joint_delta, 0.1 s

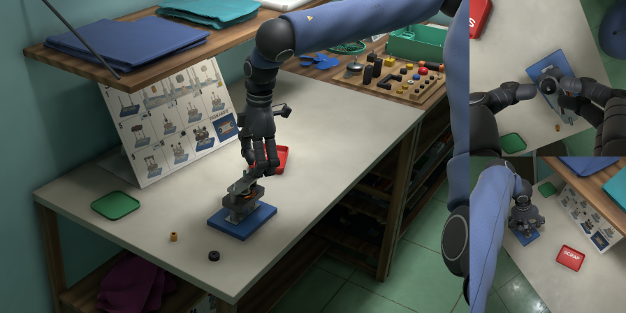R joints 13 129 -12 120 -71 33 8, 465 -642 127, 1 0 -100, -32 95 0, 31, tips 0 -27 158, 15 26 160, -15 26 160. Torso joints 371. Base. Camera 592 629 904, -5 -86 -50, -100 4 3

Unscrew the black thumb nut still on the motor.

R500492495507504487507501t500500500i500500500m500500500 B500500500
